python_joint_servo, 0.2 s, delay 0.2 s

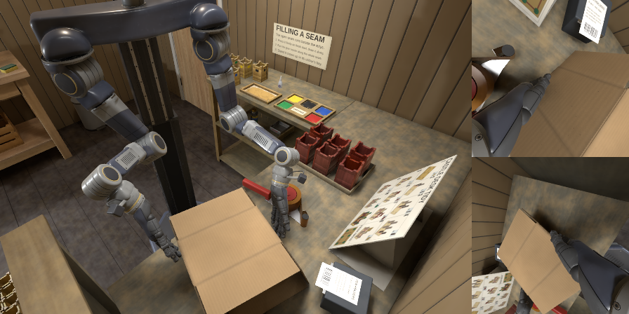R joints -48 29 69 103 12 -100 70, 499 -97 250, 26 92 -31, 36 -39 -85, 23, tips 55 104 74, 26 141 100, 3 142 113, -18 138 105, -40 123 85. L joints 36 16 -29 73 43 -71 67, 516 152 93, 16 -92 -35, -40 -39 83, 25, tips 55 -104 75, 27 -141 100, 4 -145 110, -20 -136 106, -40 -122 87. Torso joints 744. Base. Camera 925 -157 862, -65 34 -67, 49 87 -3
right.servo_j([-0.829, 0.504, 1.206, 1.801, 0.207, -1.746, 1.229])
right.gripper.move(0.023)
right.move_thumb(0.055, 0.104, 0.074)
right.move_index(0.026, 0.141, 0.100)
right.move_middle(0.003, 0.142, 0.113)
right.move_ring(-0.018, 0.138, 0.105)
right.move_little(-0.040, 0.123, 0.085)
left.servo_j([0.635, 0.271, -0.508, 1.282, 0.754, -1.240, 1.165])
left.gripper.move(0.025)
left.move_thumb(0.055, -0.104, 0.075)
left.move_index(0.027, -0.141, 0.100)
left.move_middle(0.004, -0.145, 0.110)
left.move_ring(-0.020, -0.136, 0.106)
left.move_little(-0.040, -0.122, 0.087)
torso.move(0.744)
base.move(0.000, 0.000, 0.000)

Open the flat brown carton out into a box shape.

right.servo_j([-0.828, 0.505, 1.213, 1.793, 0.220, -1.749, 1.228])
right.gripper.move(0.025)
right.move_index(0.027, 0.144, 0.097)
right.move_middle(0.001, 0.147, 0.109)
right.move_ring(-0.017, 0.145, 0.098)
left.servo_j([0.632, 0.276, -0.504, 1.258, 0.792, -1.241, 1.146])
left.gripper.move(0.026)
left.move_index(0.027, -0.143, 0.097)
left.move_middle(0.005, -0.149, 0.107)
left.move_ring(-0.020, -0.139, 0.104)
left.move_little(-0.040, -0.123, 0.085)
